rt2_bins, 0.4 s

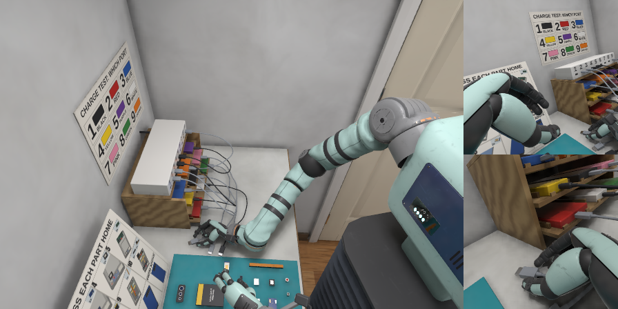R 524 -288 10, 85 17 -50, 19 -98 0, 11, tips 13 23 104, 13 56 105, 5 37 63. L 453 -66 208, 3 -72 -69, -78 42 -47, 26, tips 13 -20 104, 18 -58 105, 4 -58 105. Base. Camera 509 192 875, -14 -69 -71, -98 19 0

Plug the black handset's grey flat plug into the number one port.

0 128 128 127 128 128 128 255 128 130 128 128 125 128 128 128 128 128 128 128 128 128 128 172 128 128 128 128 128 128 128 128 128 128 128 128
